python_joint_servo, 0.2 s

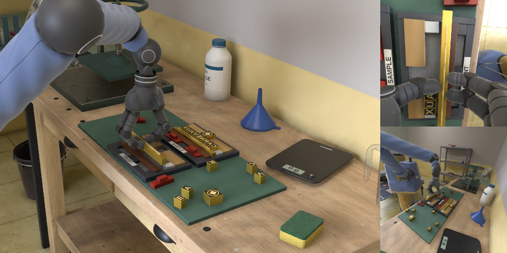R joints 1 133 1 121 -70 41 -22, 501 -546 936, -7 3 -100, -86 51 8, 8, tips 0 -16 158, 15 14 160, -15 15 159. Torso joints 400. Base. Camera -680 -1281 1626, 81 41 -42, 45 -89 1
arm.servo_j([0.021, 2.321, 0.026, 2.110, -1.213, 0.716, -0.386])
arm.gripper.move(0.008)
arm.move_thumb(0.000, -0.016, 0.158)
arm.move_index(0.015, 0.014, 0.160)
arm.move_middle(-0.015, 0.015, 0.159)
torso.move(0.400)
base.move(0.000, 0.000, 0.000)

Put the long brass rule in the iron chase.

arm.servo_j([0.016, 2.317, 0.026, 2.117, -1.209, 0.700, -0.376])
arm.gripper.move(0.000)
arm.move_thumb(0.000, -0.005, 0.151)
arm.move_index(0.015, 0.003, 0.154)
arm.move_middle(-0.015, 0.006, 0.154)
